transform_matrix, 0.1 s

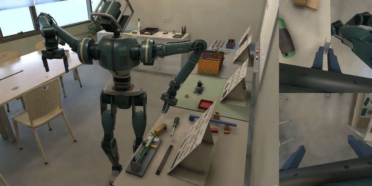R 390 -253 483, 0 0 -100, 0 100 0, 110. L 79 332 71, 6 -30 -95, -51 -83 23, 12. Base. Camera 1439 435 925, -87 -18 -46, -19 98 -3
right matrix: -1.000 0.000 -0.001 0.390 0.000 1.000 0.001 -0.253 0.001 0.001 -1.000 0.483; gripper: 0.110
left matrix: 0.861 -0.506 0.057 0.079 -0.470 -0.832 -0.296 0.332 0.197 0.228 -0.954 0.071; gripper: 0.012
base: 0.000 0.000 0.000

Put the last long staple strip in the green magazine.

right matrix: -1.000 0.000 0.000 0.390 0.000 1.000 0.001 -0.253 0.000 0.001 -1.000 0.483
left matrix: 0.638 -0.763 0.104 0.100 -0.719 -0.639 -0.274 0.366 0.275 0.100 -0.956 0.078; gripper: 0.007
